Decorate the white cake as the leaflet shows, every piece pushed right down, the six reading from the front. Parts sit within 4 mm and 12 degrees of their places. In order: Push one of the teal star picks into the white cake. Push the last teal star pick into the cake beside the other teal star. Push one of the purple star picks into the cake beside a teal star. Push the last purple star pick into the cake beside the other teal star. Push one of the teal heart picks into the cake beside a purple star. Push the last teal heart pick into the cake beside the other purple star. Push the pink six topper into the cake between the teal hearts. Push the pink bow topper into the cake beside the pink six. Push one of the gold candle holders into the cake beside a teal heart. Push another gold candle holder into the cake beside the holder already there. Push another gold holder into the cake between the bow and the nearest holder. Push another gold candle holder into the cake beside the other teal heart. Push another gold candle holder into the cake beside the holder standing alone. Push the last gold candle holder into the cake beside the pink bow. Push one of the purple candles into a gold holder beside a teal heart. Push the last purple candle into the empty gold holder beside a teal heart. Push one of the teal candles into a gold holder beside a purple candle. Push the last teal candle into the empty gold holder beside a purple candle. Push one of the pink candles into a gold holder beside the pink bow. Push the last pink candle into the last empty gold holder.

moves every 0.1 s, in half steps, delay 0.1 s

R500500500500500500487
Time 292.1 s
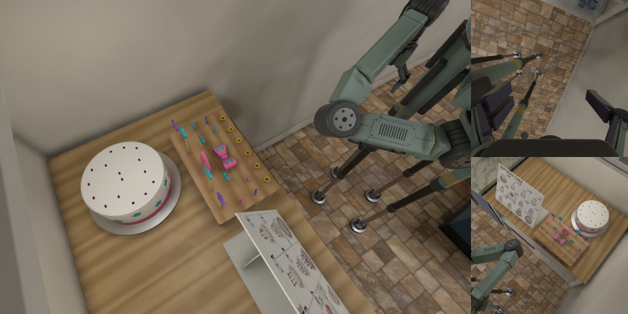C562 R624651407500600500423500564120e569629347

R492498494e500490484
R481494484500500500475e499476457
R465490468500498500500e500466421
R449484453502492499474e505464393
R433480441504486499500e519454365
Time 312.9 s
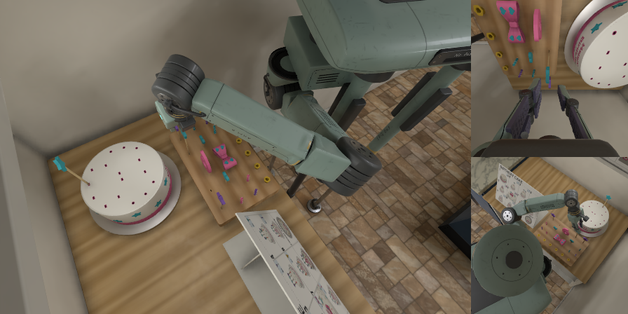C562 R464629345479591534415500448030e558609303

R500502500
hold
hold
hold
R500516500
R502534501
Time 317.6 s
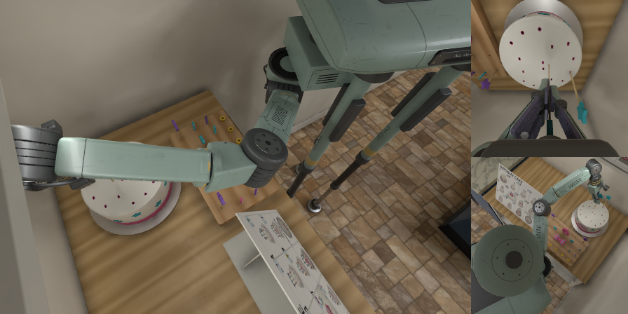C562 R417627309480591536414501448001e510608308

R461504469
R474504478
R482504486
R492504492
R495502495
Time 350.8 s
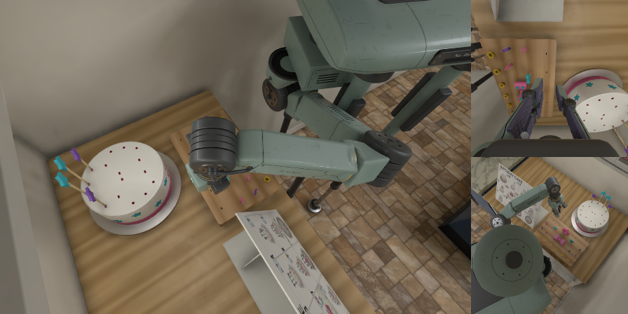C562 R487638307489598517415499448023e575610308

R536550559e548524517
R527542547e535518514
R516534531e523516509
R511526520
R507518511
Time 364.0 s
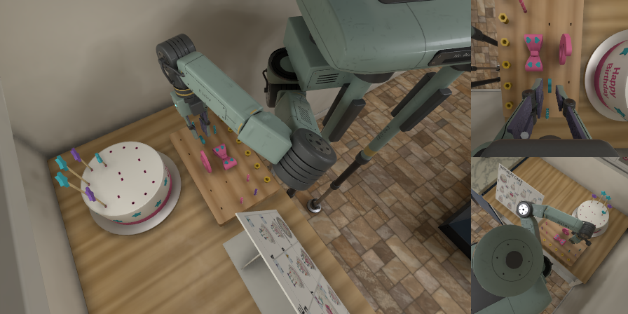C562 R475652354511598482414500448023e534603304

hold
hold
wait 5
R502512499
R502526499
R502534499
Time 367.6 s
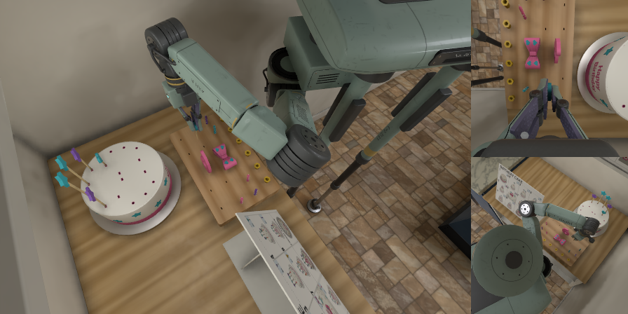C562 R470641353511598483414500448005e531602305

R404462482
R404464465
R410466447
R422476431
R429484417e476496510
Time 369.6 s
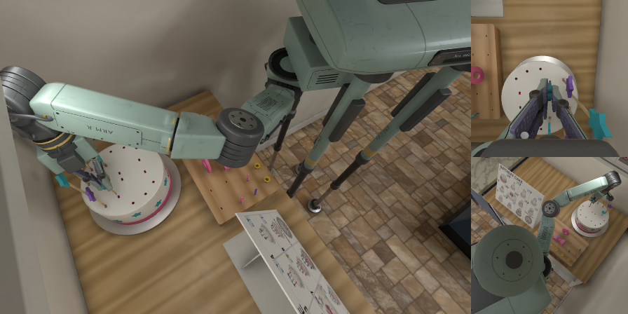C562 R422631304511598482415500448005e501601315

hold
hold
R500504500
R500508500
R499512498
R499512498
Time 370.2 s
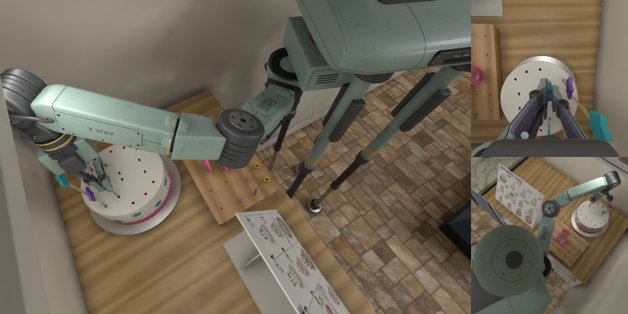C562 R422632303511598482415500448005e501602315

R500512500
R500510500
R500510500
R500512500
R500512500
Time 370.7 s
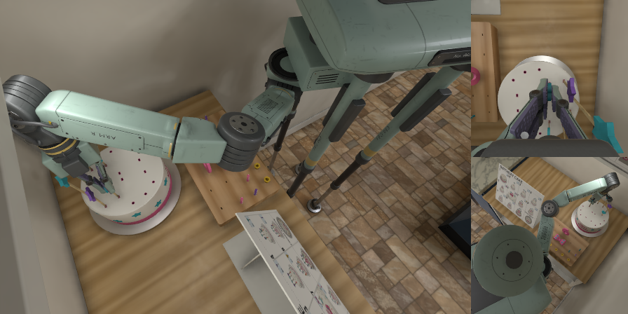C562 R422636303511598482415500448005e501603314

R500510500
R500510500
R500512500
R500512500
R500512500
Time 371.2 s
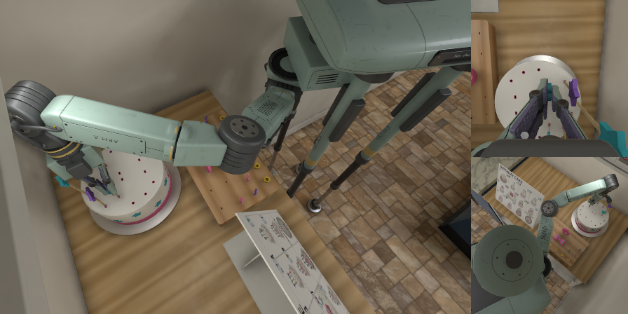C562 R422639303511598482415500447005e502604313

R500512500
R500512500
R500510500
R500510500
R500508500
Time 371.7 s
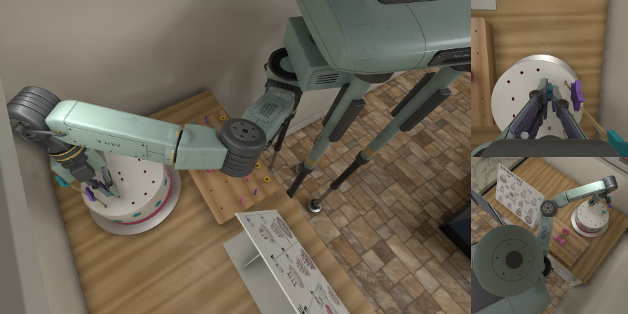C562 R422642303511598482415500448005e502606312

hold
R500500500
hold
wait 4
R500500500500500500512
hold
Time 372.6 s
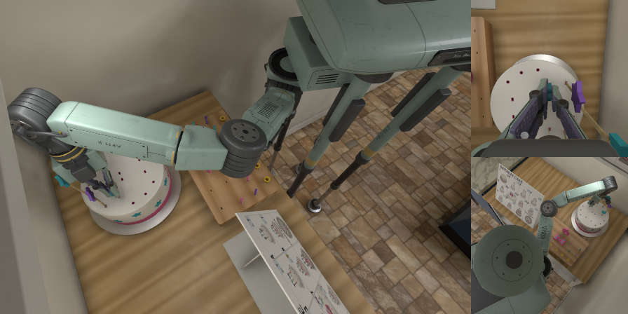C562 R422642303511598482415500448005e503606312

hold
hold
hold
hold
R500496500
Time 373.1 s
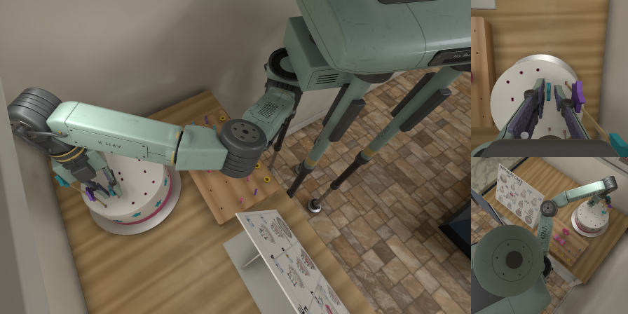C562 R422642303511598482415500448018e503606312

R500482500
R501466502
R505454503
R515452509
R536466518
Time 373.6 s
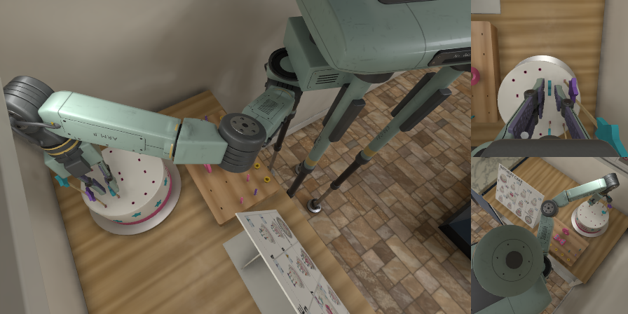C562 R423636304511598482415500448018e502603313

R555486527
R574506537502500501500
R586514546507500504504
R596520551512500505500
R596520551514500507508
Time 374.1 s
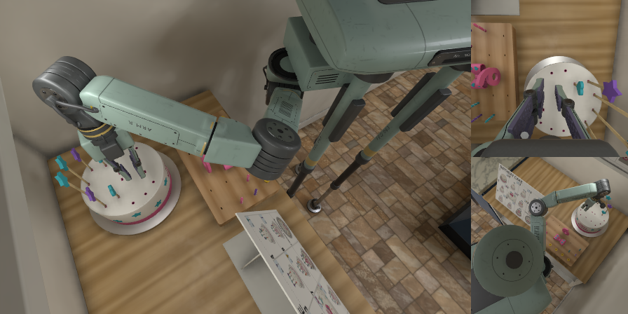C562 R441633313508598484415499448022e518601308

R594520552517500508500
R594518552519500508500
R591518549516500506500e597512493
R586518546514500505500e599498505
R575516541509500502500e578502507
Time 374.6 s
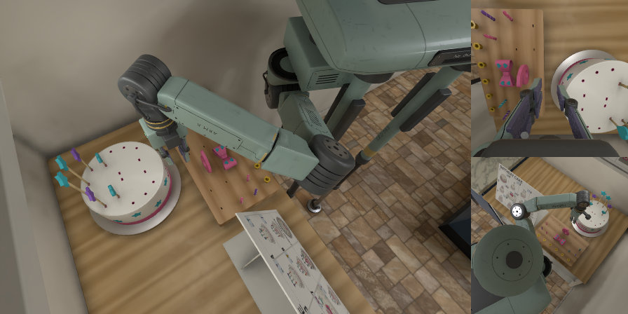C562 R465638326501600496415499448028e543606302

R558514532506500500500e554512502
R543514524
R529514515504500499500
R517512508
R510510506
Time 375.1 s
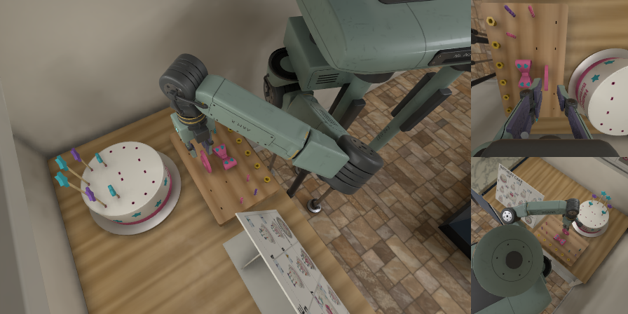C562 R477641332499600499415499448028e558608303

R505508503
R502506501
R502502501
R502502501
hold
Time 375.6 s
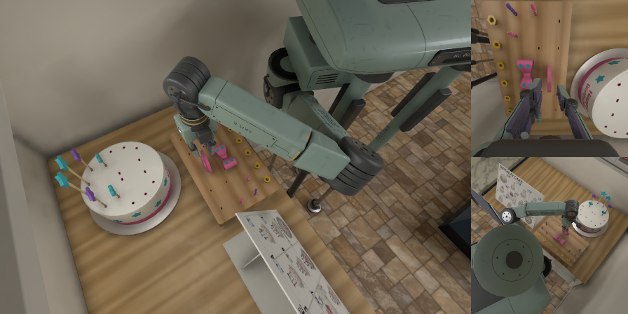C562 R479643333500600500415500448028e559609303

hold
R500502500
R500514500
R498530501
R498552501
R500568500
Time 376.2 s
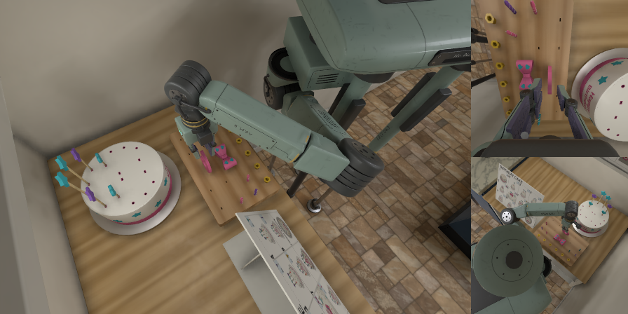C562 R479646333500600500415500448028e560611303

R500572500
R500564500
R501554502
R501538502
R502524499
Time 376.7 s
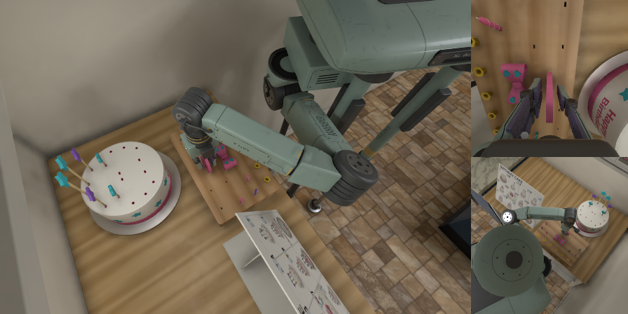C562 R478663333500600500415500448028e561619300

R500514500
R500508500
R500506500
hold
hold
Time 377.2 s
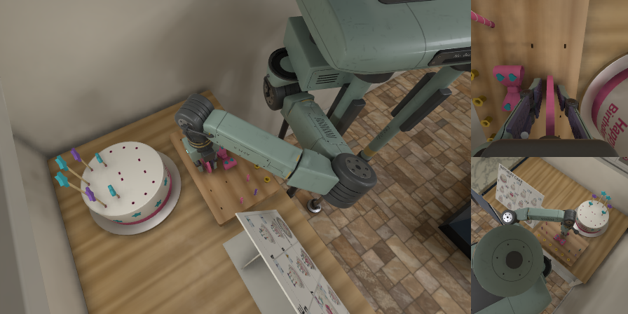C562 R479667333500600500415500448028e561621300

R500500500500500500472
hold
hold
hold
hold
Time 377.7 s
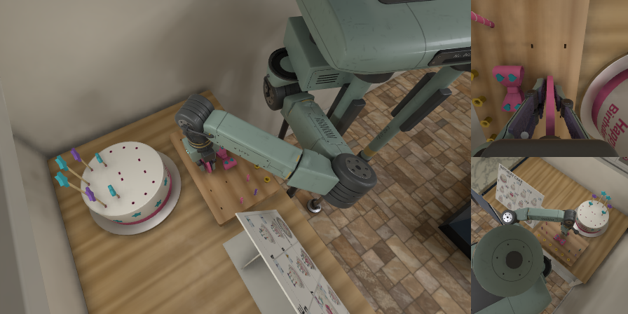C562 R479667333500600500415500448013e561621300

hold
hold
hold
hold
hold
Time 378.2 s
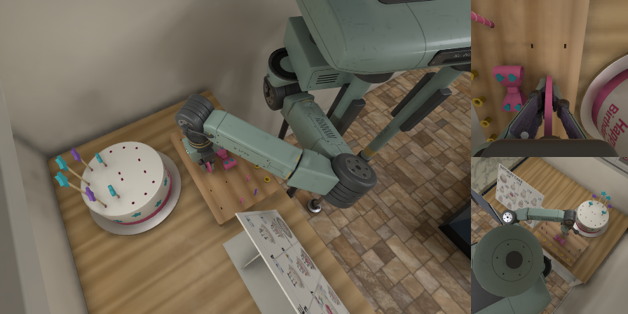C562 R479667333500600500415500448007e561621300

R500486500
R500470500
R500454500
R498444501
R491436498
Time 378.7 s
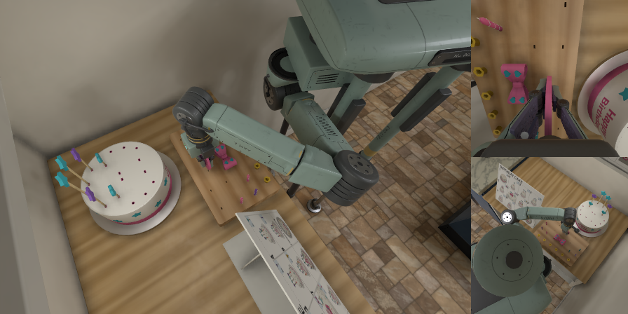C562 R479660333500600500415500448006e561619301

R478432495e475458508
R451436486
R427446480
R409452474
R402456474
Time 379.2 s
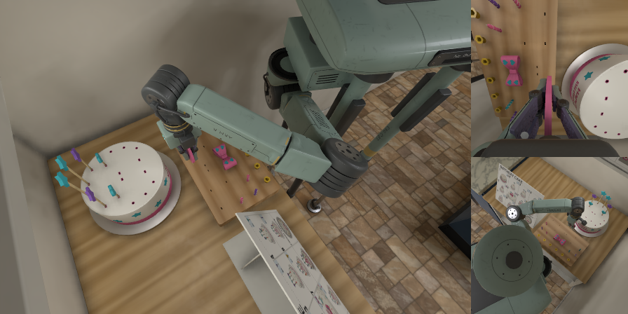C562 R469645331501600501415501448006e551609302

R397466471
R393478470
R389488469
R393494472
R409498476
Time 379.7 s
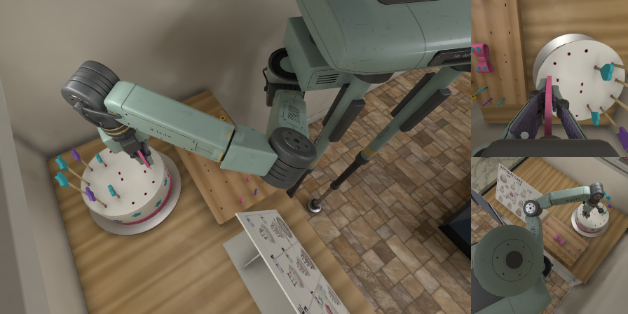C562 R439637323501600501415502448006e525604305

R422500477497498503500
R442504482
R460506488
R473510492
R484510496
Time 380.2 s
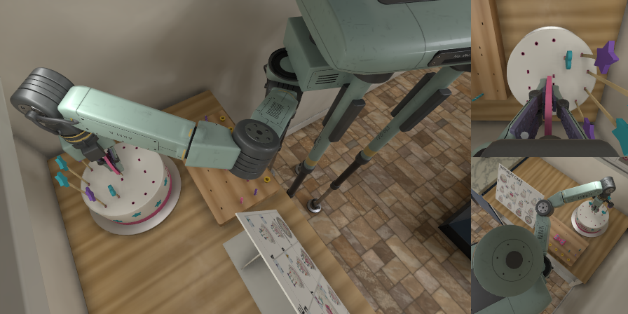C562 R423637318500600500415500447006e508604310

R491508498
R495504497
hold
R499502498
hold
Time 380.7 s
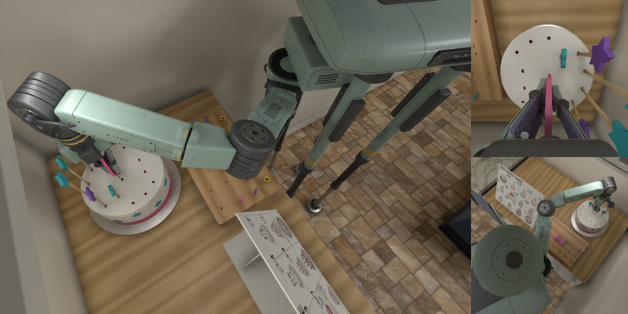C562 R421639318500600500415500447006e506605310

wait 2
R500502500
R501506502
R501510502
R500512500
R500512500
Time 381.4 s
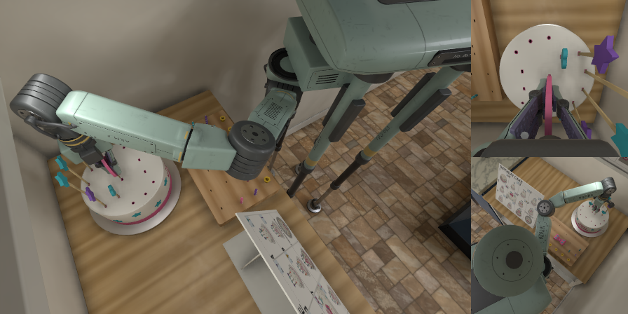C562 R421640318500600500415500447006e507606310

R500512500
R500512500
R500510500
R500510500
R500512500
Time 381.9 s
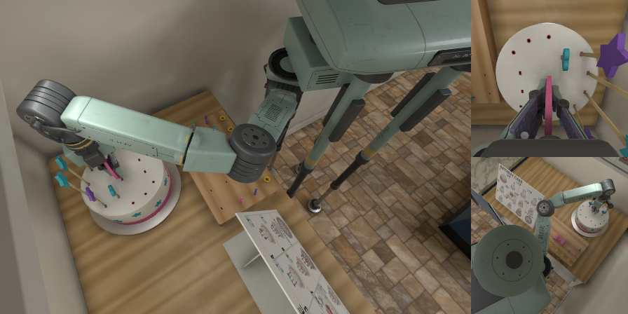C562 R421643318500600500415500447006e507607309

R500512500
R500510500
R500510500
R500512500
R500512500
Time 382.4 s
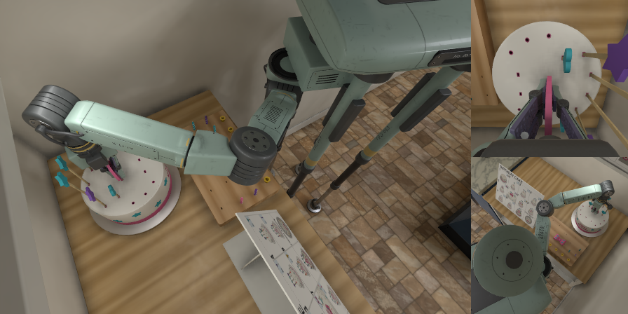C562 R421646318500600500415500447006e508608308

R500512500
R500508500
hold
hold
hold
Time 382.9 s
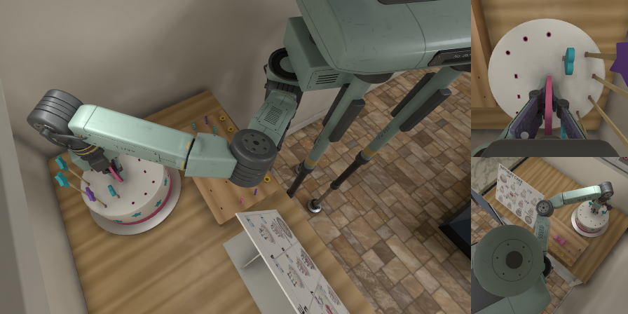C562 R421649318500600500415500447006e508610308

R500500500500500500516
hold
hold
hold
hold
hold
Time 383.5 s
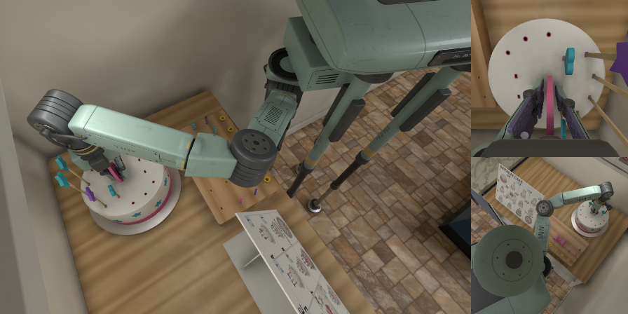C562 R421649318500600500415500447022e508610308

R501492498
R503474495
R509452487
R515432478
R526428464500502500500
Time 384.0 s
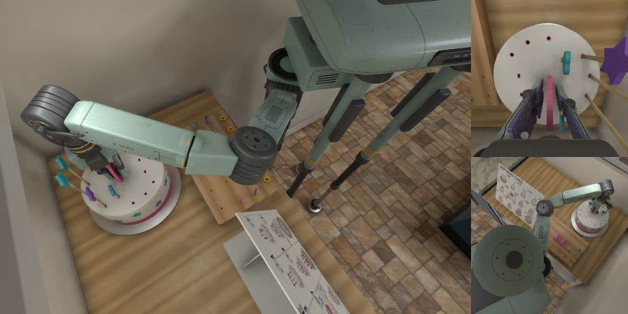C562 R422643316500600500415500447022e508607309

R537440451500506500500
R545464449500514500500
R548490452499526498500
R544512464499534498503
R543520468499538498500
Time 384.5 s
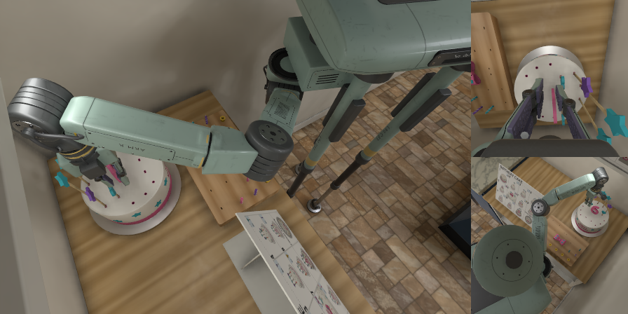C562 R431631305500600500410500457022e515603308

R541520475500540500514
R538518480500540500500
R537518484499538498521
R539518490501540498500
R539516498502538499518e541504491
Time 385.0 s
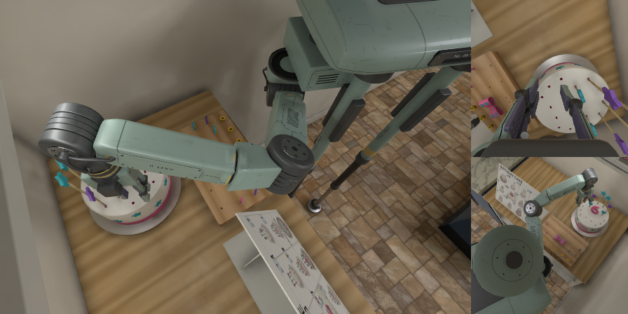C562 R441635299500600500401500488040e526608303

R538518504500538500500e547488498
R536516511500538500520e545494499
R531516517500540500500
R528516522502540499517
R527516526501538498500e523514494
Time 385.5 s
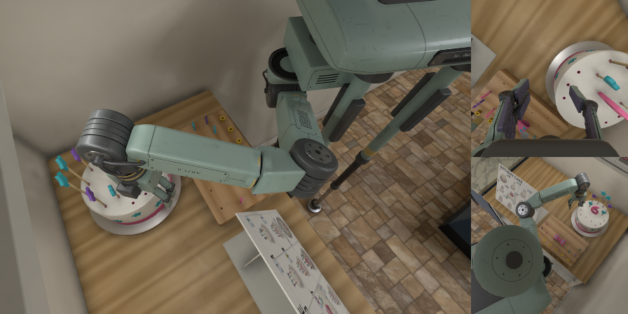C562 R452640300499600500404499527073e537609301

R526516530499538498521e527502499
R523516531500538500500e524506498
R521518534502538499513e523500500
R522520536502540499500e526488506
R523520540499540498500e524494504
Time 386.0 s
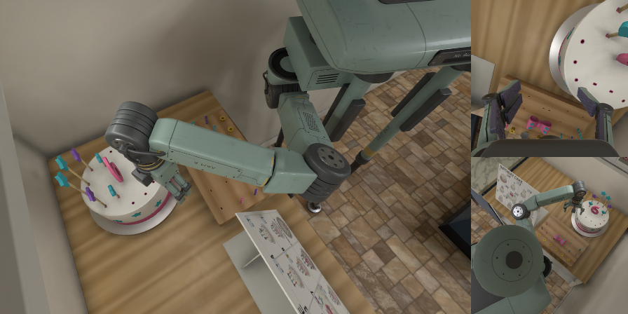C562 R458644307499600500417500556098e544611301

R524522543500538500500e518512497
R525528547502536499500
R528538551502534499500
R525540547502524499500
R520534538
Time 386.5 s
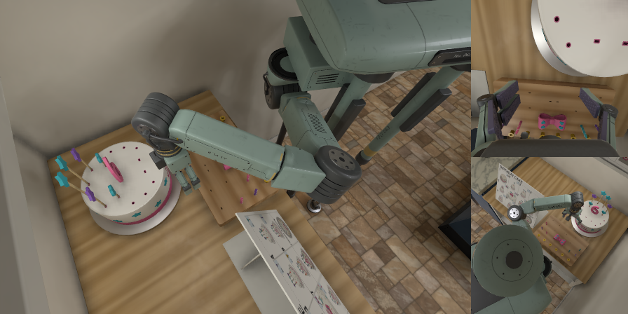C562 R464651319500600500442500581104e550614300

R516526529
R509516518500500500500
R505510511
R503506505
R503504503
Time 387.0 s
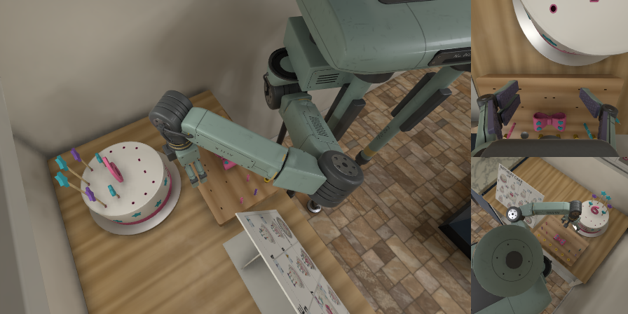C562 R468658327500600500448500586104e552617299

hold
R501502502
hold
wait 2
B496498500
B484494500
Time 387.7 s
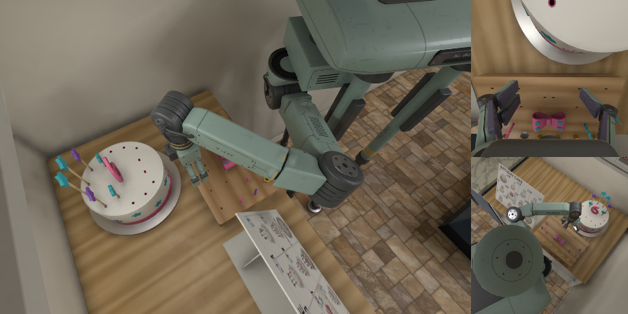C562 R469659328500600500448500585104e552617299

B470488500
B459484500
B458483500
B466486500
B482493501
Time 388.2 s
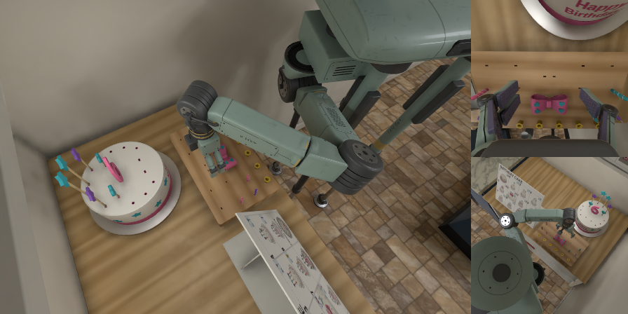C562 R483659336500600500448500586104e566617308

hold
hold
hold
hold
hold
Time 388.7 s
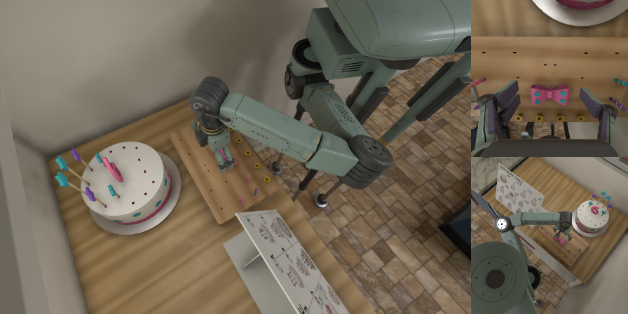C562 R487659338500600500448500585104e571618310

hold
R510504508
R522508515
R525510516
R520512513
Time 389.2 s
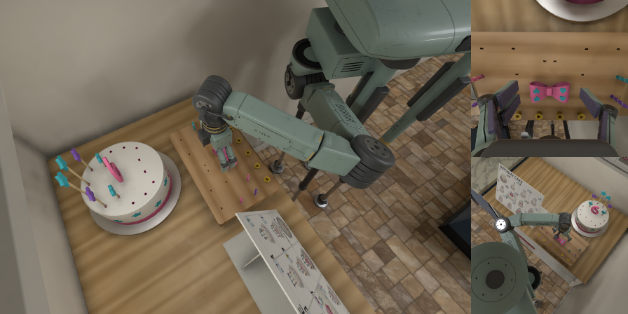C562 R489660340500600500448500585104e573618310

R513512509
R508510506
R504506501
R502504501
R502502501
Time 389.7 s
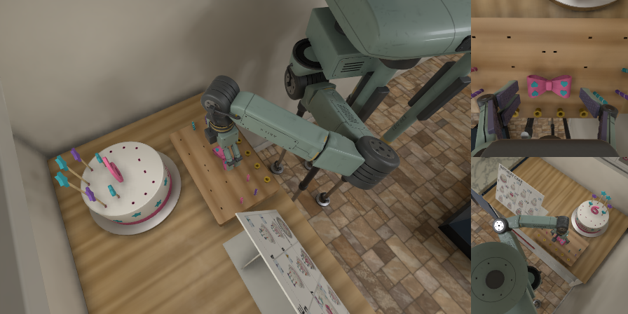C562 R493662342500600500448500585104e575619310

R501502502
hold
hold
hold
R499512498
R499522498
